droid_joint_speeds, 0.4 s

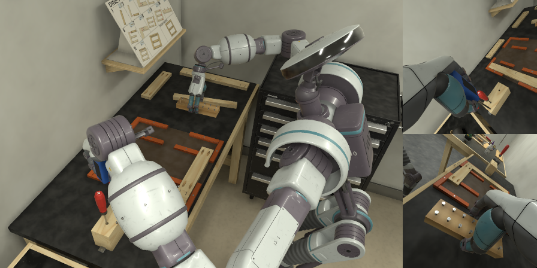R joints 102 65 -83 101 116 -68 -67, 645 -292 85, 0 -1 -100, -7 100 -1, 54, tips 22 19 153, 30 93 155, 6 94 154. L joints 65 83 -5 112 96 -86 4, 576 486 404, 0 0 -100, -92 39 0, 36, tips 22 -30 153, 29 -86 155, 6 -86 154. Torso joints 443. Base. Camera 74 999 1154, 29 -69 -66, -91 -41 3

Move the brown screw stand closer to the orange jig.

[-0.10, -0.03, -0.09, -0.05, -0.03, 0.14, -0.11, 0.67, 0.000, 0.000, 0.000, 0.000, 0.000, 0.000, 0.000, 0.000, 0.000, -0.01, 0.01, 0.01, -0.01, 0.01, 0.01, -0.01, 0.83, 0.000, 0.000, 0.000, 0.000, 0.000, 0.000, 0.000, 0.000, 0.000, -0.002, 0.000, 0.000, 0.000]
